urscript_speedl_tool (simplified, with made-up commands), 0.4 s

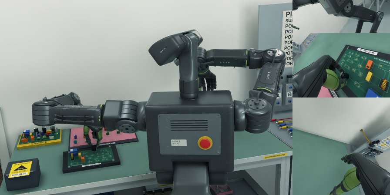R 226 506 1597, 0 100 0, 40 0 92, 96, tips 15 -12 123, 21 106 124, 4 106 125, -13 107 122, -28 104 102. L -285 687 1522, -4 100 2, -95 -5 30, 9, tips 15 -28 125, 16 -61 126, 6 -44 68, -10 -41 61, -22 -40 55. Base. Camera 1559, -2 30 95, 100 7 0

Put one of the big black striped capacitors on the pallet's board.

right: speedl(in_tool([0.000, 0.000, 0.000, 0.00, 0.00, 0.00]), a=5)
right: rq_move(0)
right: set_thumb([0.000, 0.000, 0.000])
right: set_index([0.000, 0.000, 0.000])
right: set_middle([0.000, 0.000, 0.000])
right: set_ring([0.000, 0.000, 0.000])
right: set_little([0.000, 0.000, 0.000])
left: speedl(in_tool([0.002, 0.001, 0.005, 0.04, -0.03, -0.02]), a=5)
left: rq_move(255)
left: set_thumb([0.000, 0.000, 0.000])
left: set_index([0.000, 0.000, 0.000])
left: set_middle([0.000, 0.000, 0.000])
left: set_ring([0.000, 0.000, 0.000])
left: set_little([0.000, 0.000, 0.000])
set_base([0.000, 0.000, 0.000])
